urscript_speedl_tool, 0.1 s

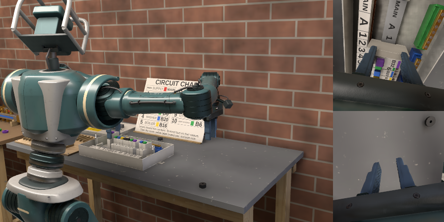R 152 425 1392, 0 100 0, -58 0 -82, 30. L -252 485 1654, 0 100 0, 58 0 81, 44. Base. Camera 569, -1 23 97, 100 3 0

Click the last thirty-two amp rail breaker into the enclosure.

speedl(in_tool([0.000, 0.000, 0.000, 0.00, 0.00, 0.00]), a=5) # right
rq_move(186) # right
speedl(in_tool([-0.008, -0.002, 0.033, 0.02, -0.04, 0.00]), a=5) # left
rq_move(174) # left
set_base([0.000, 0.000, 0.00])
